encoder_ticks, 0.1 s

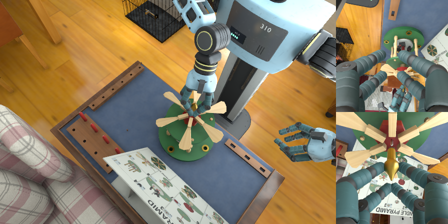R joints 137 18 -115 111 -72 55 146, 438 32 277, 38 21 -90, -50 86 -1, 16, tips 19 -17 130, 19 15 131, -19 4 130, -19 -6 130. L joints 138 106 -117 126 -56 91 40, 330 288 265, 6 -62 -78, 99 15 -5, 17, tips 18 16 131, 19 -16 131, -19 -15 131, -19 16 131. Torso joints 682. Base. Camera 727 169 884, -34 -28 -90, -68 73 3
3611,2253,740,3317,1232,2670,3713,16,19,-17,130,19,15,131,-19,4,130,-19,-6,130,3615,3251,712,3478,1416,3087,2505,17,18,16,131,19,-16,131,-19,-15,131,-19,16,131,682,0,0,2048

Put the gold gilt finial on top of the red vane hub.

3605,2252,738,3318,1229,2665,3716,1,19,-2,124,19,-8,119,-19,-18,116,-19,15,117,3615,3252,712,3478,1416,3087,2504,16,18,17,131,19,-16,131,-19,-16,131,-19,16,131,682,0,0,2048
